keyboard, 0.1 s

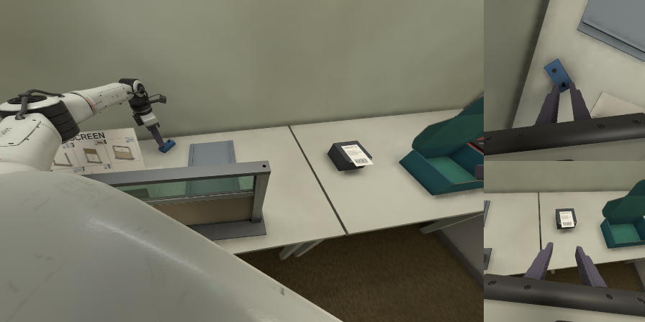R 450 224 160, 6 75 66, 100 0 -10, 49. L -387 528 559, 0 100 0, 63 0 -78, 22. Base. Head 28 50. Camera 584, 0 77 64, 100 0 0

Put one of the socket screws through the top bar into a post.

L> f5 w1
